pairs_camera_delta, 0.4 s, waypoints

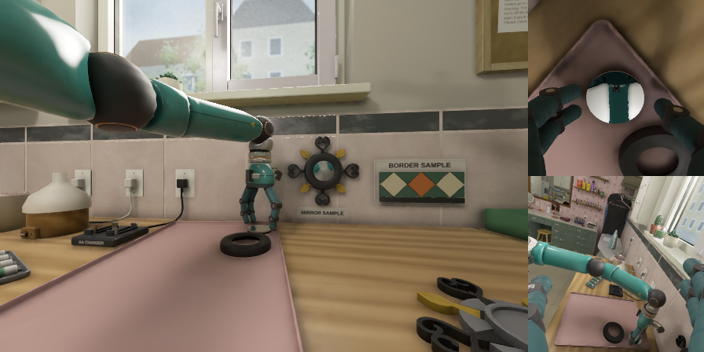R 239 -331 214, -98 7 16, 13 -32 94, 126, tips 0 -75 146, 12 74 147, -12 74 147. L -10 116 480, 0 100 2, 67 1 -74, 73, tips 0 47 146, 12 -42 147, -12 -43 147. Base. Head 6 0. Camera 1002, 0 -100 0

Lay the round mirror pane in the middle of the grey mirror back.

R: position x=+0 y=+0 z=+0 | L: position x=+0 y=+3 z=+0 rotation rx=-0.5 ry=+0.0 rz=+0.5 grip=-2 thumb thumb_x=+0 thumb_y=-2 thumb_z=+0 index index_x=+0 index_y=-1 index_z=+0 middle middle_x=+0 middle_y=+0 middle_z=+0 | base forward=+0 left=+0 turn_left=+0.0
